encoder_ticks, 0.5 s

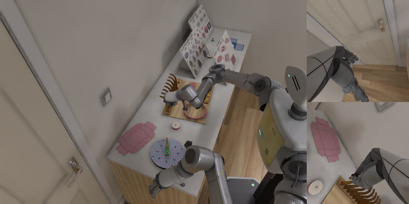R joints 35 60 -43 130 23 -105 57, 575 -359 240, -4 -40 -91, 99 -15 3, 0, tips 16 38 135, 18 55 135, 7 48 70, -11 46 62. L joints 70 72 -50 137 65 -101 92, 569 249 414, 0 0 -100, -96 -29 0, 104, tips 9 10 133, 25 -112 135, 6 -113 135, -11 -113 131. Torso joints 802. Base. Camera 531 625 1310, 11 -68 -73, -99 -8 -7
2446,2728,1558,3522,2314,852,2702,0,16,38,135,18,55,135,7,48,70,-11,46,62,2847,2865,1476,3605,2787,904,3097,104,9,10,133,25,-112,135,6,-113,135,-11,-113,131,802,0,0,2048

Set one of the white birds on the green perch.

2673,2630,1396,3518,2410,734,2836,0,19,48,132,18,53,133,7,48,70,-11,46,61,2846,2866,1477,3606,2787,905,3098,104,9,10,133,25,-112,135,6,-113,135,-11,-113,131,803,0,0,2048
